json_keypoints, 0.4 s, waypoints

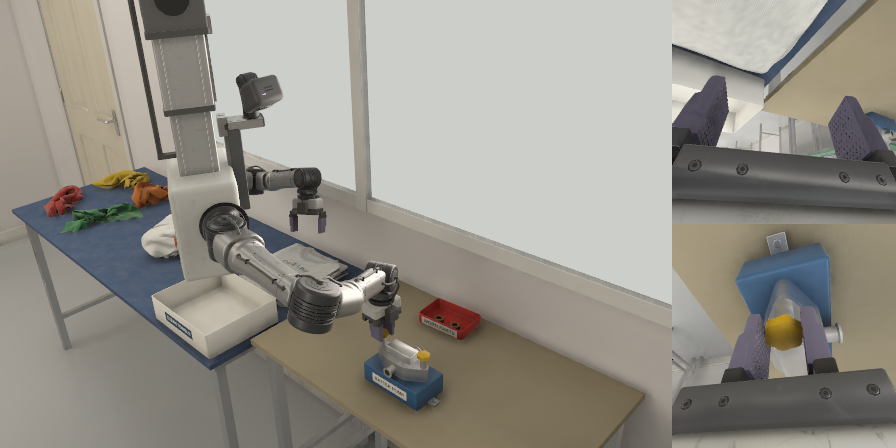R 406 -357 142, 0 0 -100, 90 44 0, 31. L 326 221 190, -13 -32 -94, 79 -61 9, 94. Base. Camera -3 -1705 1173, 19 87 -45, 97 -25 -6
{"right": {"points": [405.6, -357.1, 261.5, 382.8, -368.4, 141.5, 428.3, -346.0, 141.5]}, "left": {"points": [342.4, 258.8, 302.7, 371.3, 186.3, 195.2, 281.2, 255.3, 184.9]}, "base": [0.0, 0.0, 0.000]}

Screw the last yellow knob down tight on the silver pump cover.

{"right": {"points": [405.6, -357.0, 261.5, 376.2, -372.0, 141.5, 434.9, -342.4, 141.5]}, "left": {"points": [342.2, 258.4, 303.0, 371.1, 185.9, 195.5, 280.9, 254.9, 185.1]}}
